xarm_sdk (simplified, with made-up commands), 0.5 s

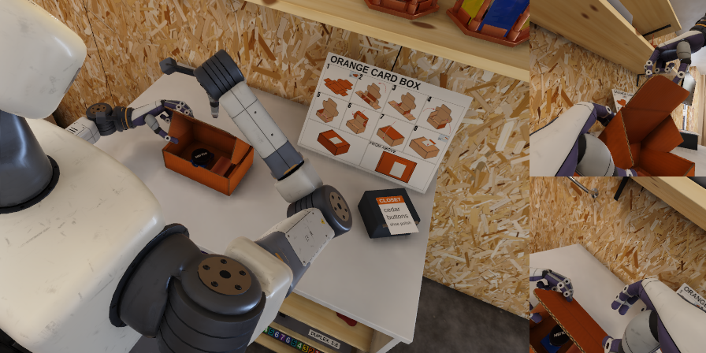R 528 91 262, 9 15 -98, 92 36 14, 40, tips 15 19 124, 23 74 126, 6 74 125, -10 40 66, -21 39 59. L 522 214 123, 14 -91 -38, -77 14 -62, 64, tips 15 -7 125, 24 -87 126, 6 -86 125, -10 -42 56, -22 -42 51. Base. Camera -32 -313 823, 58 27 -77, 50 -86 8
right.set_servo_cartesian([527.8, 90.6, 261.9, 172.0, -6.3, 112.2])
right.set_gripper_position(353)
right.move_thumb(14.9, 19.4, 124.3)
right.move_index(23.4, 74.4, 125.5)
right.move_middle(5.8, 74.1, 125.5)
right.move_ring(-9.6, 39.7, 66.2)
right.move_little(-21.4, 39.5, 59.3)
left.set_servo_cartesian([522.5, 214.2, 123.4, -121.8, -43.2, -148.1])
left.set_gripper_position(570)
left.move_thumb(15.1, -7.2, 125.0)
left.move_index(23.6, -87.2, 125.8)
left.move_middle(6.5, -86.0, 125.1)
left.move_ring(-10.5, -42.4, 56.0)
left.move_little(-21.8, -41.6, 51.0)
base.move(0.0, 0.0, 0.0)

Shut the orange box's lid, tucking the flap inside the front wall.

right.set_servo_cartesian([529.1, 156.9, 249.6, 170.7, -11.7, 101.3])
right.set_gripper_position(354)
right.move_thumb(15.0, 19.4, 124.4)
right.move_index(23.4, 73.7, 125.8)
right.move_ring(-9.6, 39.8, 66.3)
right.move_little(-21.3, 39.5, 59.3)
left.set_servo_cartesian([522.4, 214.2, 122.6, -122.1, -43.3, -148.0])
left.set_gripper_position(442)
left.move_thumb(15.0, -14.5, 125.1)
left.move_index(22.9, -80.8, 125.9)
left.move_middle(6.3, -79.2, 124.3)
left.move_ring(-10.7, -42.6, 55.6)
left.move_little(-21.4, -41.5, 51.0)
